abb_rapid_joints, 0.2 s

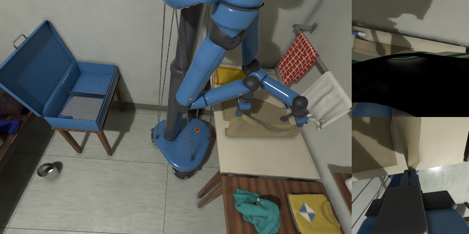R joints -31 -22 139 -2 -110 9, 278 -101 470, 13 5 -99, 38 -93 0, 7. L joints -23 23 70 -27 -68 50, 653 71 401, 54 22 -81, 38 -93 0, 6. Torso joints 763. Base. Camera 133 -807 1215, -17 56 -81, 90 42 10
T_ROB_R: MoveAbsJ [-31.5,-21.8,139.4,-1.6,-109.7,8.6], vmax, fine, tool0;
T_ROB_R: g_MoveTo 7.1;
T_ROB_L: MoveAbsJ [-23.2,22.6,69.7,-26.6,-67.8,50.2], vmax, fine, tool0;
T_ROB_L: g_MoveTo 6.1;
Set_torso [762.8];
Set_base [0.0,0.0,0.0];

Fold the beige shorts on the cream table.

T_ROB_R: MoveAbsJ [-31.5,-21.9,139.5,-1.6,-109.7,8.6], vmax, fine, tool0;
T_ROB_R: g_MoveTo 6.8;
T_ROB_L: MoveAbsJ [-23.2,22.6,69.8,-26.6,-67.8,50.2], vmax, fine, tool0;
T_ROB_L: g_MoveTo 6.0;
Set_base [-0.8,1.6,0.0];
